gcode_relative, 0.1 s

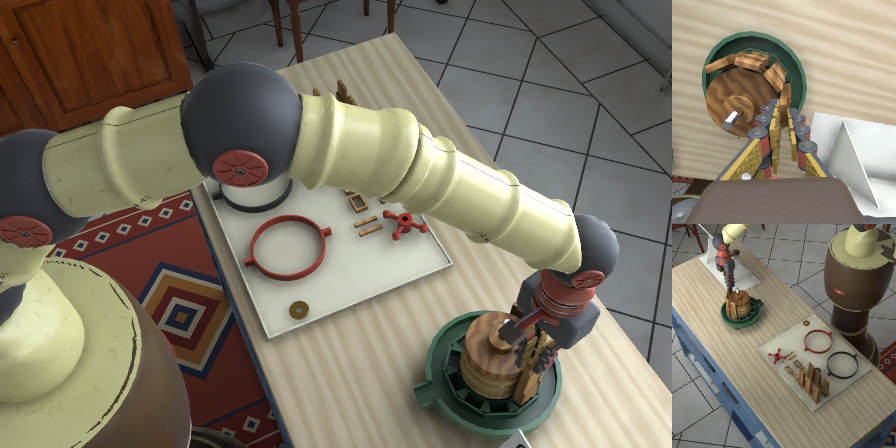R 595 -448 208, -1 0 -100, -4 -100 0, 8. Base. Camera 127 -645 1163, 34 48 -81, 78 -62 -5

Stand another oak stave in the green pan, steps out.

G91 G1 X0.1 Y-0.4 Z-0.8 A0.0 B0.0 C0.0 S0.0
